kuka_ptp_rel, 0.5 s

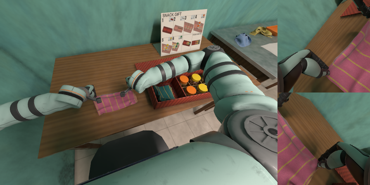R joints 77 50 -83 126 64 -97 124, 439 -80 75, 0 0 -100, 99 10 0, 0, tips 12 32 106, 17 44 106, 3 42 106. L joints 62 55 -68 130 63 -100 113, 436 123 76, 0 0 -100, -99 10 0, 0, tips 11 -32 105, 14 -43 105, 3 -41 105. Torso joints 235. Base. Head -17 52. Camera 134 -22 543, 48 -18 -86, -29 -96 4

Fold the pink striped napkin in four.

R: PTP_REL {A1 3.20, A2 0.64, A3 1.39, A4 3.61, A5 2.96, A6 -5.19, A7 3.73}
L: PTP_REL {A1 2.33, A2 2.19, A3 2.01, A4 4.00, A5 2.76, A6 -3.50, A7 2.48}
